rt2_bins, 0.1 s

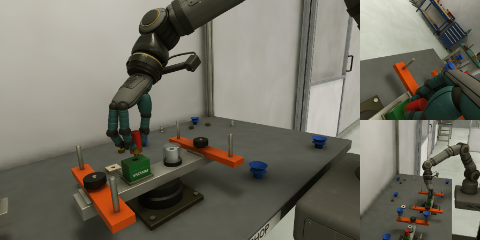R 367 358 133, 0 0 -100, -29 96 0, 14, tips 13 24 104, 18 50 105, 3 51 105. Base. Camera 58 506 247, 76 -61 -23, -63 -77 -6

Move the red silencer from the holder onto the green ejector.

0 129 130 126 128 128 128 254 128 128 128 128 128 128 128 128 128 128 128 128
